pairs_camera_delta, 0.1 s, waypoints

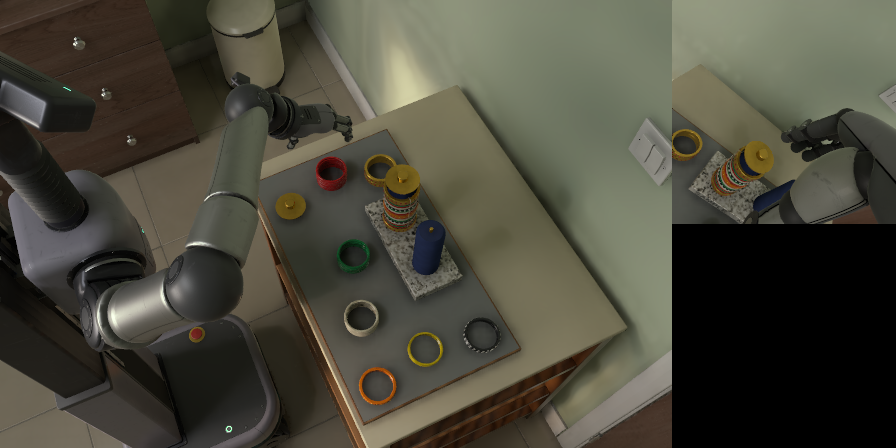R -32 -151 1145, 3 33 94, 94 -33 8, 81, tips 12 -7 104, 18 86 105, 3 87 105, -10 87 102. Base. Camera 2117, -5 -47 -88

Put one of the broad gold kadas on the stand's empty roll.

position x=+22 y=+56 z=+65 rotation rx=+12.6 ry=+0.8 rz=+4.8 thumb thumb_x=+0 thumb_y=-1 thumb_z=+0 index index_x=+0 index_y=+1 index_z=+0 middle middle_x=+0 middle_y=+0 middle_z=+0 ring ring_x=+0 ring_y=+0 ring_z=+0 | base forward=+0 left=+0 turn_left=+0.0
